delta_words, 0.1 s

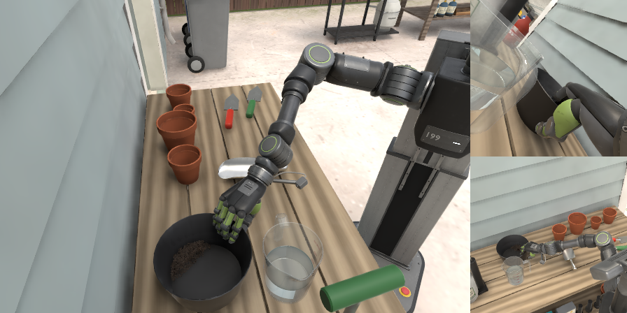R -5 603 435, -25 92 -30, -59 -39 -71, 41, tips 16 21 113, 24 78 114, 7 79 114, -11 80 111, -28 82 97. Camera 1558, -1 65 76, 100 2 0

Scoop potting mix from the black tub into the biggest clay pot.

R up 1 tipaway 0 close 1t500499500i501501500m500500500r500500500l500499500
